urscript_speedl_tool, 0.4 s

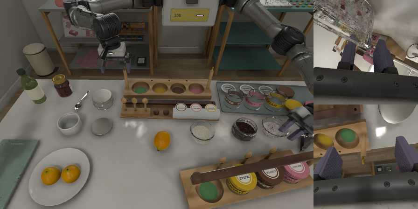R -170 453 617, 0 100 0, -100 0 1, 94. L 500 596 394, -70 61 -38, 66 34 -67, 32. Base. Camera 646, 0 74 68, 100 1 0

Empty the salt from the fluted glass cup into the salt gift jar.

speedl(in_tool([0.000, 0.000, 0.000, 0.00, 0.00, 0.00]), a=5) # right
rq_move(0) # right
speedl(in_tool([0.001, 0.000, 0.001, 0.01, 0.01, -0.02]), a=5) # left
rq_move(255) # left
set_base([0.000, 0.000, 0.000])
